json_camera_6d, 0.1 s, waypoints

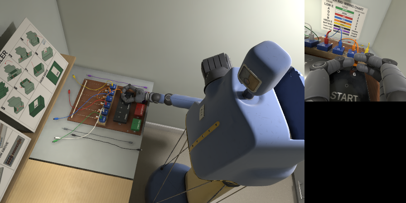R -226 -67 1807, -98 -16 10, 18 -91 37, 1, tips 0 -14 158, 15 6 157, -15 14 160. Base. Camera 1557, 12 -54 -83
{"arm": {"position": [-0.226, -0.067, 1.807], "rotation": [-0.028, -0.378, -0.925, 0.185, -0.912, 0.367], "gripper": 0.001, "thumb": [0.000, -0.014, 0.158], "index": [0.015, 0.006, 0.157], "middle": [-0.015, 0.014, 0.160]}, "base": [0.000, 0.000, 0.000]}

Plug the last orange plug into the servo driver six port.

{"arm": {"position": [-0.227, -0.067, 1.807], "rotation": [-0.029, -0.378, -0.925, 0.185, -0.912, 0.367], "gripper": 0.000, "thumb": [0.000, -0.009, 0.155], "index": [0.015, 0.006, 0.157], "middle": [-0.015, 0.006, 0.155]}, "base": [0.000, 0.000, 0.000]}
